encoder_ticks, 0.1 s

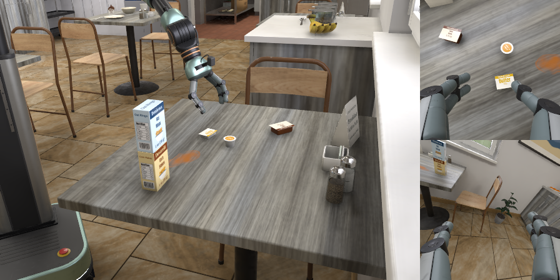R joints -39 34 112 115 -16 -27, 401 -255 911, 81 48 -34, 58 -72 38, 126, tips 0 -75 146, 12 74 147, -12 74 147. L joints -25 64 84 48 -37 113, 402 639 841, 42 24 -88, 32 -94 -10, 72, tips 0 47 146, 12 -42 147, -12 -42 147. Torso joints 798. Camera 1426 164 1252, -82 37 -43, 42 91 -3
1606,2440,3322,3359,1861,1740,126,0,-75,146,12,74,147,-12,74,147,1758,2774,3000,2597,1630,3335,72,0,47,146,12,-42,147,-12,-42,147,798

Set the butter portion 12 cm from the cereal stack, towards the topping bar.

1607,2439,3322,3359,1860,1740,126,0,-75,146,12,74,147,-12,74,147,1794,2680,3020,2441,1617,3411,57,0,35,145,12,-33,146,-12,-33,146,798
